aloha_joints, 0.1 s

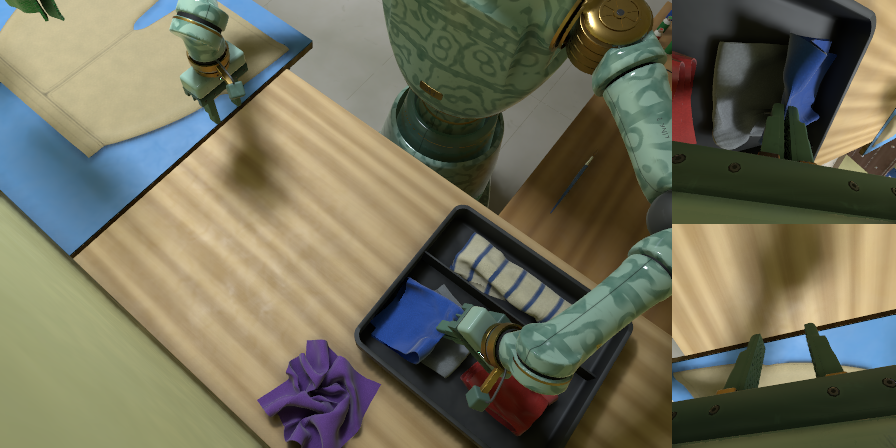R joints 79 45 -55 105 132 -141 18, 521 -242 112, 0 2 -100, 100 -1 0, 44. L joints 91 57 -82 72 145 -94 38, 578 329 68, -2 -55 -84, 0 -84 55, 3. Torso joints 213. Base. Camera 855 307 933, -32 -26 -91, -65 76 1
[1.585, 0.996, -1.425, 1.259, 2.533, -1.645, 0.669, 0.03, 1.384, 0.778, -0.954, 1.827, 2.304, -2.465, 0.310, 0.40, 0.213, 0.000, 0.000, 0.000]

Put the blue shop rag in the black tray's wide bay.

[1.572, 0.998, -1.416, 1.218, 2.553, -1.665, 0.634, 0.04, 1.384, 0.778, -0.955, 1.827, 2.304, -2.465, 0.310, 0.40, 0.213, 0.000, 0.000, 0.000]
